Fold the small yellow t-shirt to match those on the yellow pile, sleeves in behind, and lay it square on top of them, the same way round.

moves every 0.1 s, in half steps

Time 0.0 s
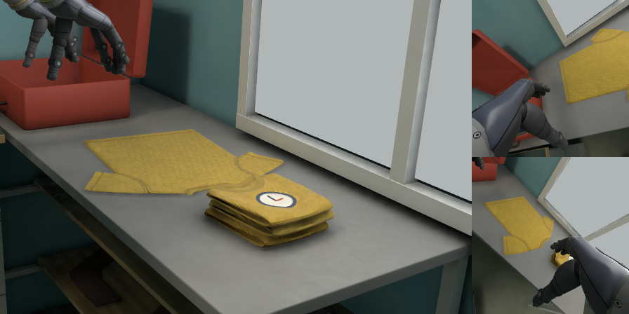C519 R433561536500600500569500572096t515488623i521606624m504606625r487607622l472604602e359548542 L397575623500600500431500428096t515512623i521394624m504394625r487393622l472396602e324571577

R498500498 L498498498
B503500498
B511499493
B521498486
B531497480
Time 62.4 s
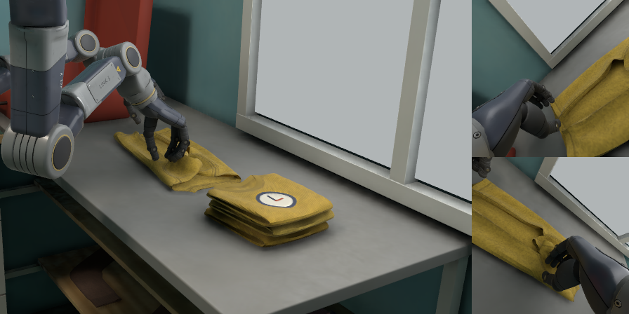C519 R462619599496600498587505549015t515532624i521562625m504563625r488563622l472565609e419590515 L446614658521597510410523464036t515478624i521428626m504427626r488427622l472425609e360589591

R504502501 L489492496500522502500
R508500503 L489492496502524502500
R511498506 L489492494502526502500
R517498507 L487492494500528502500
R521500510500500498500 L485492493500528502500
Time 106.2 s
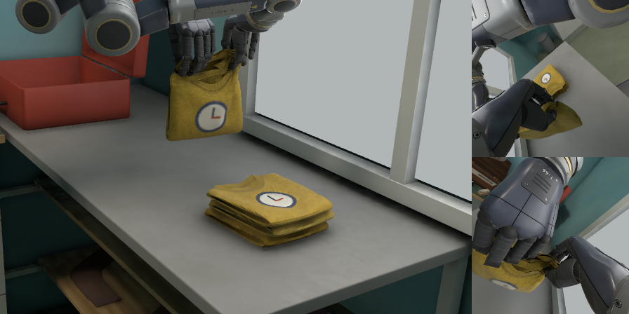C519 R497566594490596526464472589003t516542622i521560625m504559625r488555622l473556610e444541543 L472567580494599509444490582003t515458622i521441625m504439625r487444622l472443609e395545613

hold
hold
hold
hold
hold
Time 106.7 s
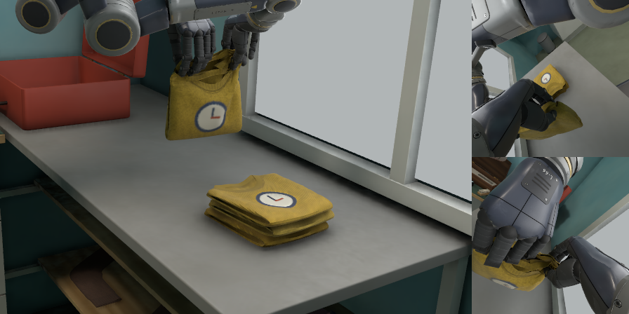C519 R497566594490596526464472589003t516542622i521560625m504559625r488555622l473556610e444541543 L472567580494599509444490582003t515458622i521441625m504439625r487444622l472443609e395545613

hold
B500498500
B501490500
B501477500
B502464500
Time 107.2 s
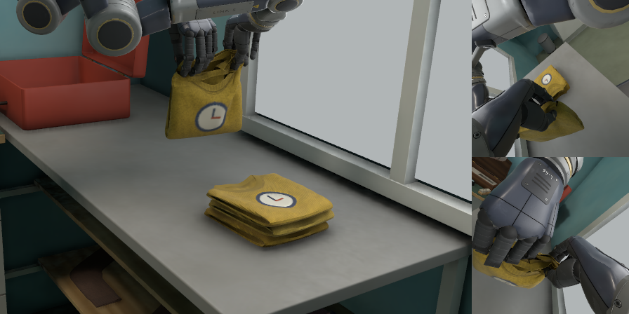C519 R499566592490596525464473589003t516542622i521560625m504559625r488555622l473556610e446541539 L474567578495600508444490582003t515458622i521441625m504439625r487444622l472443609e398545610

B503453500
B503447500
B503445500
B503447500
B503454500
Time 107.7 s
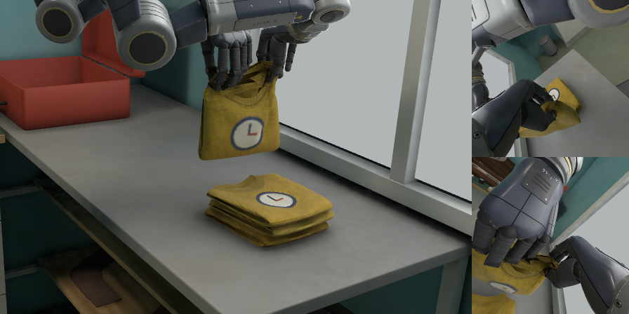C519 R516566566490596526464472589003t516542622i521560625m504559625r488555622l473556610e462541516 L491567553494599509444489582003t515458622i521441625m504439625r487444622l472443609e414545587

B502465501
B501477500
hold
hold
hold
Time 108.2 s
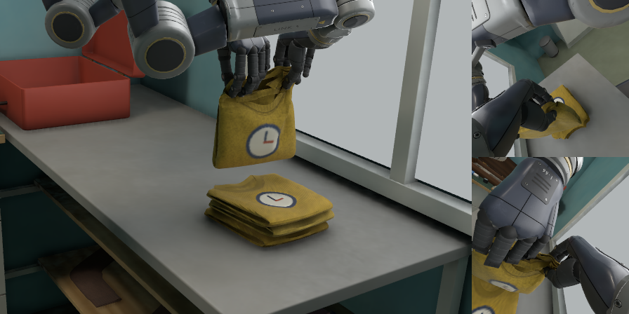C519 R522566558490596526464472589003t516542622i521560625m504559625r488555622l473556610e468541507 L497567544494599509444489582003t515458622i521441625m504439625r487444622l472443609e419546578

hold
hold
hold
hold
hold
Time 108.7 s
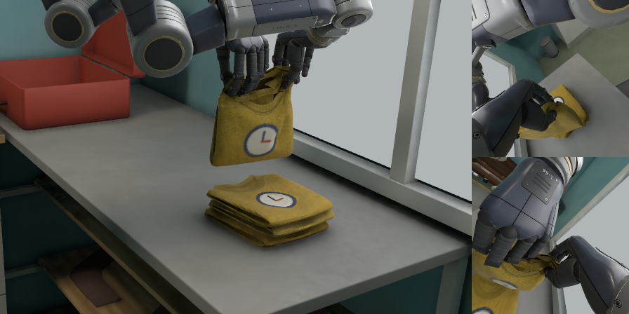C519 R522566558490596526464472589003t516542622i521560625m504559625r488555622l473556610e468541507 L497567544494599509444490582003t515458622i521441625m504439625r487444622l472443609e420545578

hold
hold
hold
hold
hold
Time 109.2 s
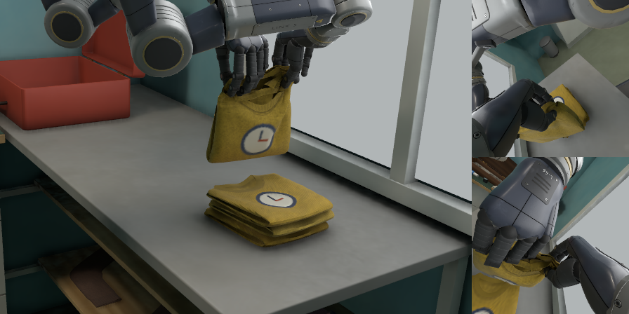C519 R522566558490596526464472589003t516542622i521560625m504559625r488555622l473556610e468541507 L496567545494599509444490582003t515458622i521441625m504439625r487444622l472443609e420545578

hold
hold
hold
hold
hold
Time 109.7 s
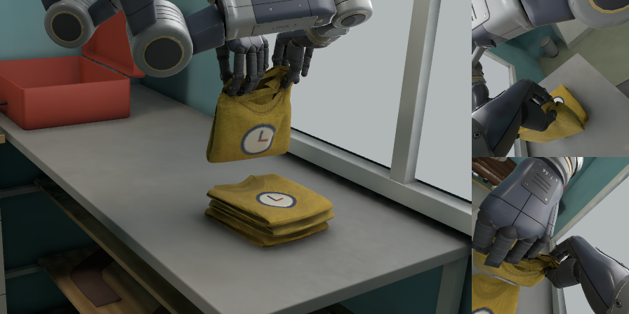C519 R522566558490596526464472589003t516542622i521560625m504559625r488555622l473556610e468541507 L496567544494599509444490582003t515458622i521441625m504439625r487444622l472443609e420545578

hold
hold
hold
hold
hold
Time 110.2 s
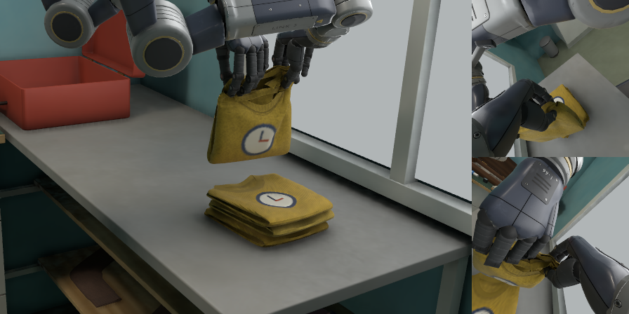C519 R522566558490596526464472589003t516542622i521560625m504559625r488555622l473556610e468541507 L496567544494599509444490582003t515458622i521441625m504439625r487444622l472443609e420545578

hold
hold
hold
hold
hold
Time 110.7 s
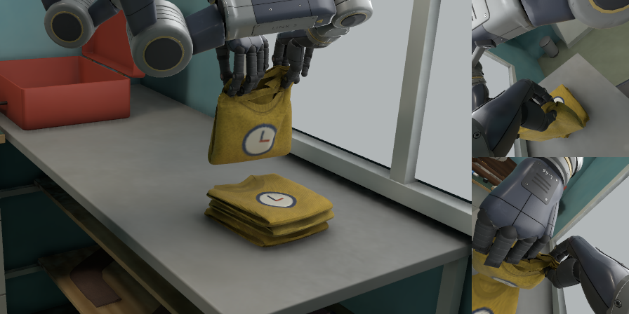C519 R522566558490596526464472589003t516542622i521560625m504559625r488555622l473556610e468541507 L496567544494599509444490582003t515458622i521441625m504439625r487444622l472443609e420545578

hold
hold
hold
hold
R498498498 L498498498
